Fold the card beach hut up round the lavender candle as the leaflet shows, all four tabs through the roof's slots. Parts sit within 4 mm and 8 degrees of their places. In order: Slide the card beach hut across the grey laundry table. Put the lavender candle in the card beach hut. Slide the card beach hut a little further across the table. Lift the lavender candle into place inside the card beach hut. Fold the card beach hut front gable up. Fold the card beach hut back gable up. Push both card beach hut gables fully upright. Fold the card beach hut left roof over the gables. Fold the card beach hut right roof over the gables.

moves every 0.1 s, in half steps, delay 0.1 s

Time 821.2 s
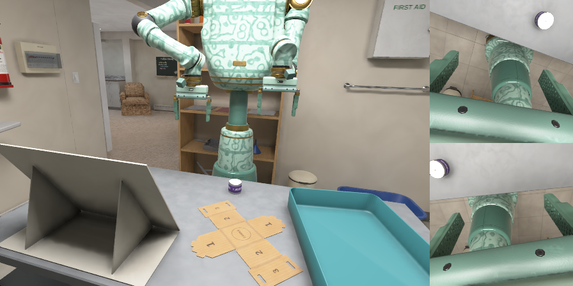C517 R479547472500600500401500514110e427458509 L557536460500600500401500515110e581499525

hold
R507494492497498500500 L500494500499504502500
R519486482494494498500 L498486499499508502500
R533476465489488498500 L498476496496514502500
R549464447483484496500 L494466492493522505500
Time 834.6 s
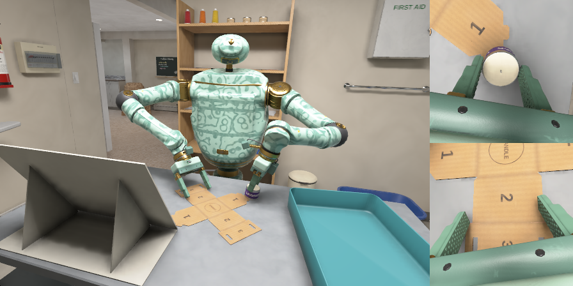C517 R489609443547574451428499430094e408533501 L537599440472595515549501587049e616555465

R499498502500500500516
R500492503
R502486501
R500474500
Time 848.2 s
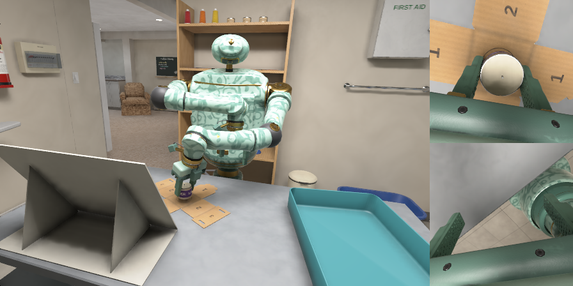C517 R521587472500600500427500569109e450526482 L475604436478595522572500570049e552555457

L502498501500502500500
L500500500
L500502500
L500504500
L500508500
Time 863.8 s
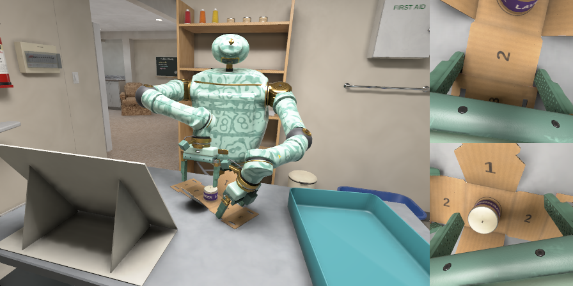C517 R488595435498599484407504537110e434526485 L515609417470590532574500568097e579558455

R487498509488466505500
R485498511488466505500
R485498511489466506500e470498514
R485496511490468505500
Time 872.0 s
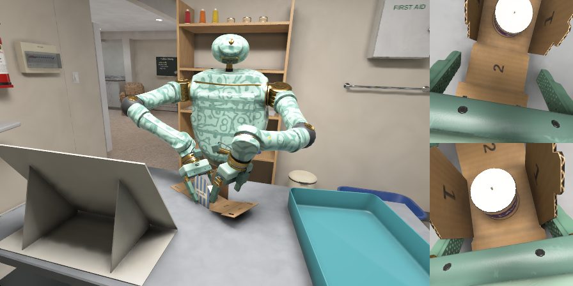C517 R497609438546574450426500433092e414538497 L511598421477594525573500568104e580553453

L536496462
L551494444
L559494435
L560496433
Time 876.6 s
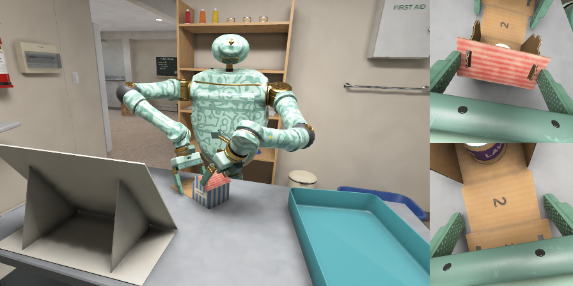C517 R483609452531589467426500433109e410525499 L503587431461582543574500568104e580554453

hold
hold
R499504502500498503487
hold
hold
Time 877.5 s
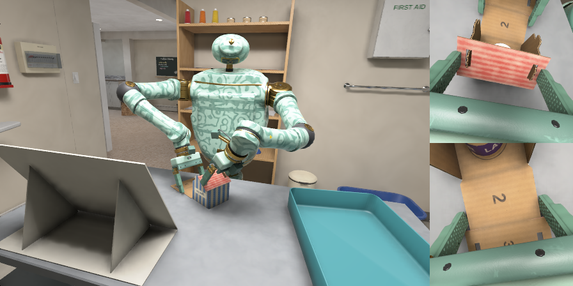C517 R483609453530590468426501432097e410524499 L503587431461582543574500568104e579554453

R503480497503500503500
R504476495503500503500
R507474492503500505500
R508474491503500505500
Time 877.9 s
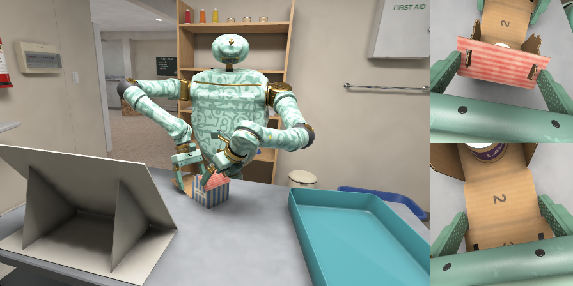C517 R483606453528592471426501432097e412520498 L503587431461582543574500568104e579554453

R512476489503500505500
R513478488502500504500
R513480488503500503500
R510486488
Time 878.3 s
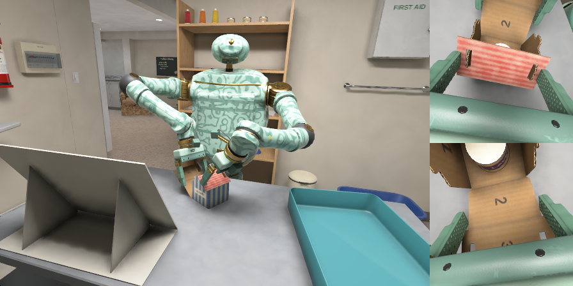C517 R485600451524594474426500432097e416515495 L503587431461582543574500568104e579554453

R509490492500500503500
R507494495
hold
R501500498
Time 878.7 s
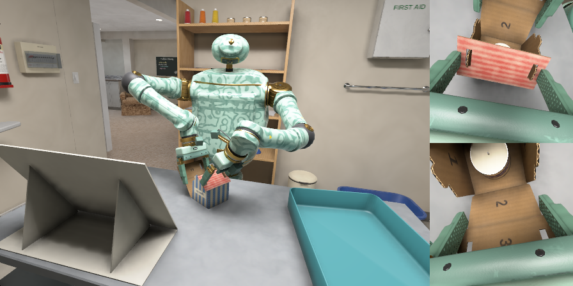C517 R487598449522594476426500433097e418514494 L503587431461581543574500568104e579554453

hold
hold
R501500498498498499507
hold
hold
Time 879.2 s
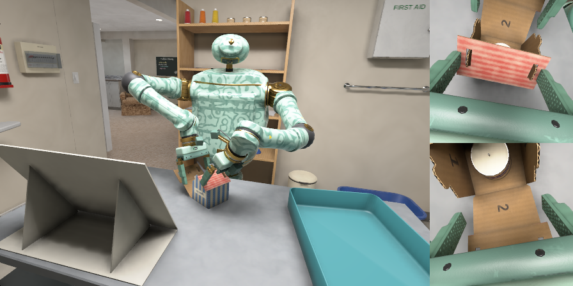C517 R487598449523594476427501432104e418514494 L503587431461582543574499568104e579554453

hold
R493500508
R483498520
R466496536
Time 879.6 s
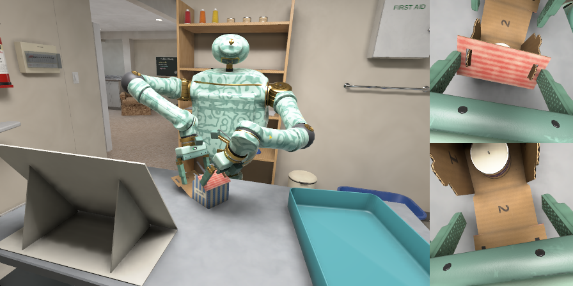C517 R486598450523594476427500432104e418514494 L503587431461581543574499568104e579554453

R446496556
R438496565
R438498565
R449504556
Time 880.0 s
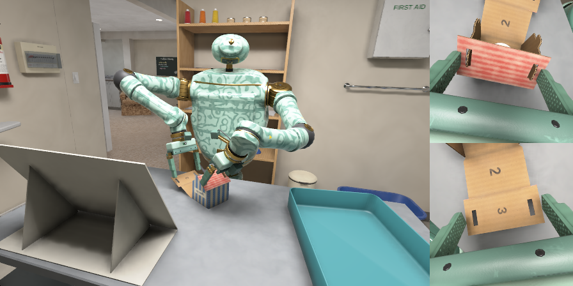C517 R474597462523594475427500432104e407512503 L503587431461582543574499568104e579554453

R465514541
R482524521
R499532502
R509526489
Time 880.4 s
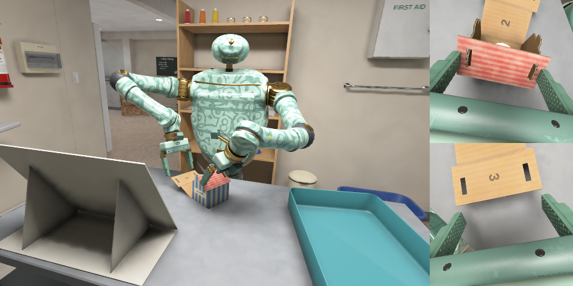C517 R468601469523594475427500432104e399513511 L503587431461582543574499568104e579554453

R516506482498502499500
R521482479497502497500
R527456475494500495500
R533444465489498491500
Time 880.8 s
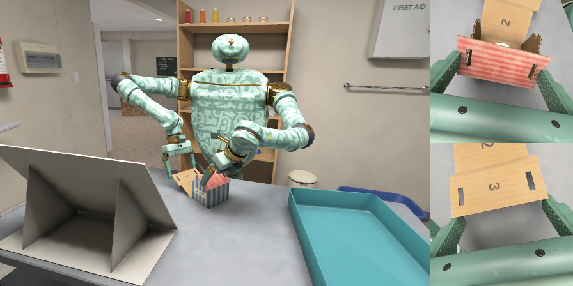C517 R472600465524593474426500433104e401515508 L503587431461582543574499568104e579554453

R538446462488498490500
R542450457486500488500
R543456453488500487500
R545466451488500487500
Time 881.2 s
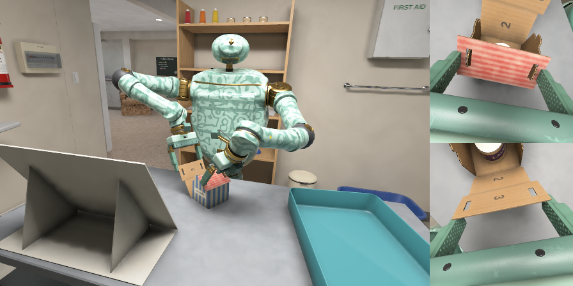C517 R480589456532588465426500432104e404511506 L503588431461582543574500568104e579554453

R545478454488500490500
R539488457491500492500
R533496465494500495500
R526500473
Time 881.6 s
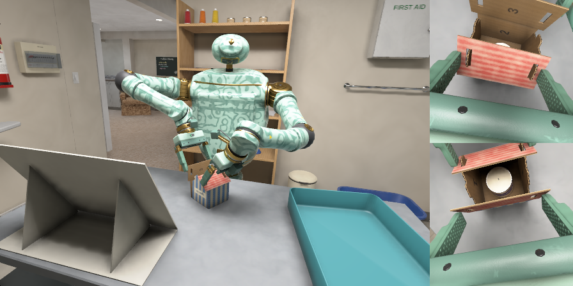C517 R489585446538583460426501432104e409513501 L503588431461582543574500568104e579554453

R521504479
R516506485
R512508486
R509508489498498499500
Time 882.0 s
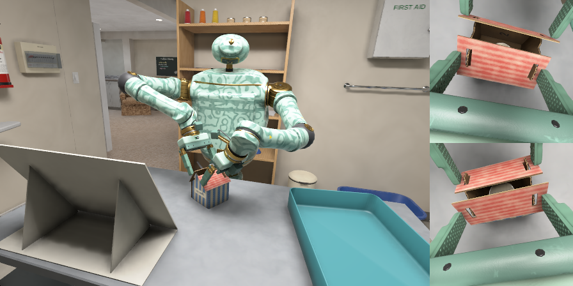C517 R494586441538583459426500433104e413514497 L503588431461582543574500568104e579554453

R507508492
R505506494
R505508494
R505508494
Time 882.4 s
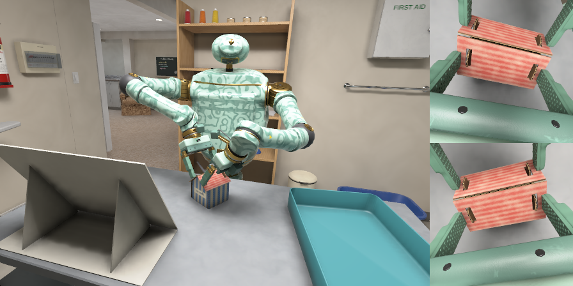C517 R495587440539582458427500432104e415516496 L503588431461582543574500568104e579554453

R505506497500500500500
hold
R504508495
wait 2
R501500498 L501498498
R498492506 L505490494
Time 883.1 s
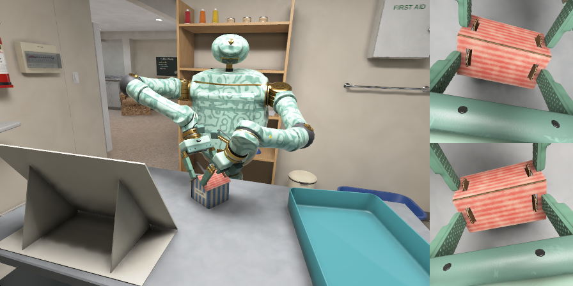C517 R495588440539582458426500432104e415516495 L503588431461582543574500568104e579554453

R490474518 L519472487
R481456534 L531454482
R477444551 L545442475
R476440558 L556440472
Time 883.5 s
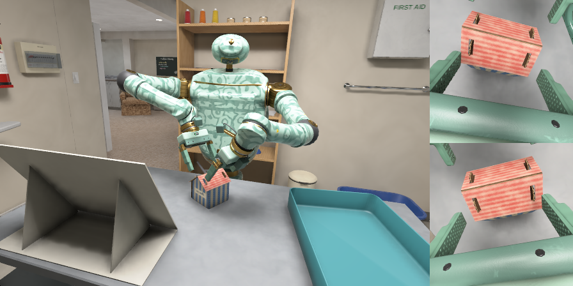C517 R492581445539582458426500432104e412512498 L508580427461582542574500568104e582550451

R480452551 L549450477
R487468536 L532466485
R494482519 L515484492
R498494506
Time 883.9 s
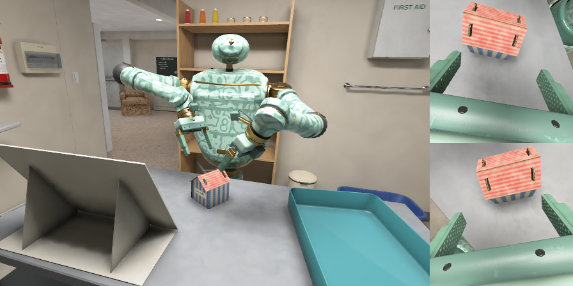C517 R489571454539582458426500432104e405505506 L517571423461582542574500568104e587542450

L502498501
hold
hold
hold
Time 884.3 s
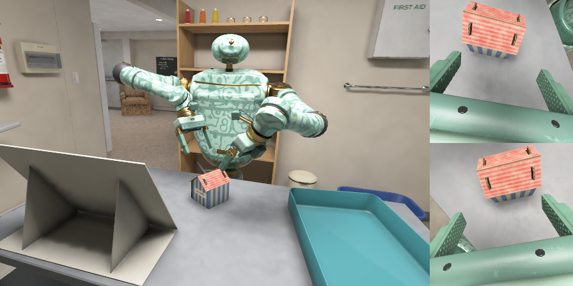C517 R488571454539582458427500432104e405505507 L517571423461582542574500568104e588542450

hold
hold
hold
hold
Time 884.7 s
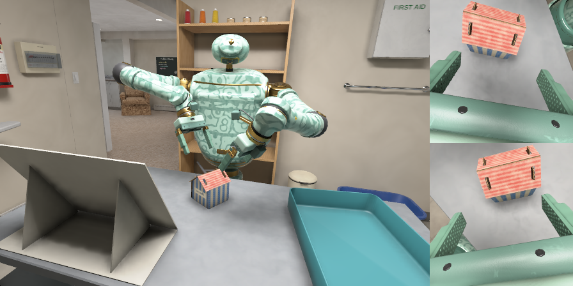C517 R488571454539582458427500432104e405505507 L517571423461582542574500568104e588542450

hold
hold
hold
hold
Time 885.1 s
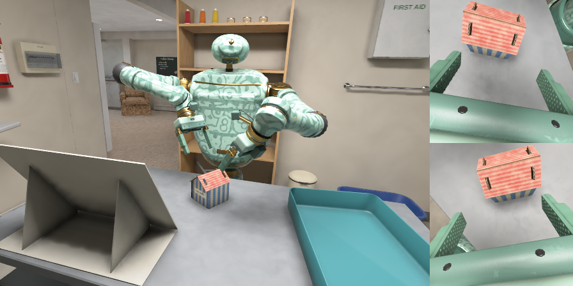C517 R488571454539582458427500432104e405505507 L517571423461582542574500568104e588542450

done
